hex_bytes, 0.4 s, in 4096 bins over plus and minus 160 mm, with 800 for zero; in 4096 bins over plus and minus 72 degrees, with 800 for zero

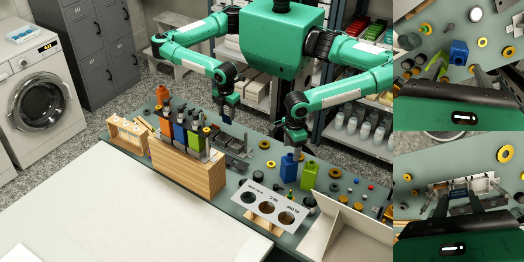R 56 1029 1295, 1 100 0, 76 -1 -65, 45. L 278 1011 1047, 0 100 0, -25 0 97, 72. Base. Camera 1162, -5 65 76, 100 7 0

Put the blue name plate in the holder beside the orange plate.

8038199FA8097F57EDA278038047FE800800800587800800800
